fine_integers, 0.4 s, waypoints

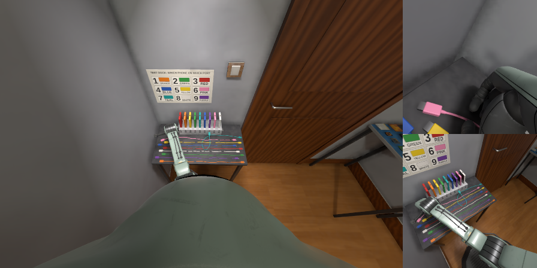R 678 249 780, -6 8 -100, 98 19 -5, 8, tips 22 37 129, 23 76 131, 8 51 88, -13 48 79. Base. Camera 102 2 1644, 58 1 -82, 2 -100 0
67779,24947,77961,-19403,-23446,-275,786,2213,3665,12854,2348,7586,13066,808,5137,8809,-1314,4829,7943,0,0,0

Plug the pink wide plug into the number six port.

67706,25104,79250,-19403,-23444,-274,802,2211,3579,12858,2299,7565,13057,807,5188,8892,-1318,4831,7924,39,0,1
